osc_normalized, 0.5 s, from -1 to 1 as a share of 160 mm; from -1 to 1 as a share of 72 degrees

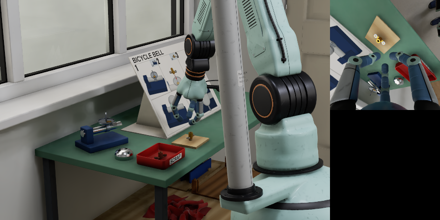R 411 -84 99, 29 -6 -96, -51 84 -20, 25, tips 0 -20 147, 18 10 146, -18 10 147. Camera -856 997 612, 76 -59 -28, -62 -79 -1

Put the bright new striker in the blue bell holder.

[0.070, -0.234, -0.011, -0.019, -0.031, -0.005, 0.64, 0.000, 0.000, 0.000, 0.000, 0.000, 0.000, 0.000, 0.000, 0.000]
